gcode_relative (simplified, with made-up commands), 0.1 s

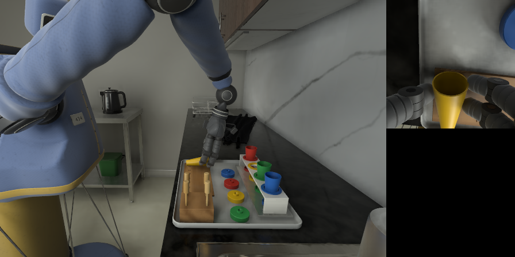R 645 -112 898, -26 5 -96, -6 -100 -3, 33, tips 0 -30 176, 15 28 178, -15 25 178. Base. Camera 525 -839 1219, 9 96 -26, 100 -9 1

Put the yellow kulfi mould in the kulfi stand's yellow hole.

G91 G1 X1.1 Y-0.2 Z2.8 A0.0 B-0.5 C0.0 S18.0
M100 (index) 0.0 -1.4 -0.2
